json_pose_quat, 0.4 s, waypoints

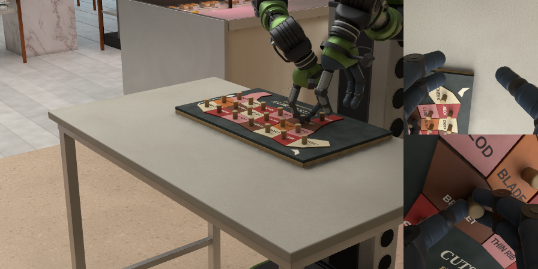R 206 67 896, 6 -5 -100, 82 -57 8, 3, tips 0 -10 145, 12 10 146, -12 10 146. L 384 359 1037, -9 0 -100, 100 0 -9, 50, tips 0 34 146, 12 -33 147, -12 -33 147. Base. Camera 1424 1324 1475, -54 -77 -34, -82 58 -2
{"right": {"position": [0.206, 0.067, 0.896], "rotation": [0.037, 0.885, 0.463, 0.015], "gripper": 0.003, "thumb": [0.000, -0.010, 0.145], "index": [0.012, 0.010, 0.146], "middle": [-0.012, 0.010, 0.146]}, "left": {"position": [0.384, 0.359, 1.037], "rotation": [0.030, -0.707, -0.706, 0.032], "gripper": 0.050, "thumb": [0.000, 0.034, 0.146], "index": [0.012, -0.033, 0.147], "middle": [-0.012, -0.033, 0.147]}, "base": [0.000, 0.000, 0.000]}

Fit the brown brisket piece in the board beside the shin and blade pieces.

{"right": {"position": [0.206, 0.067, 0.901], "rotation": [0.040, 0.885, 0.463, 0.015], "gripper": 0.022, "thumb": [0.000, -0.021, 0.145], "index": [0.012, 0.018, 0.147], "middle": [-0.012, 0.020, 0.147]}}
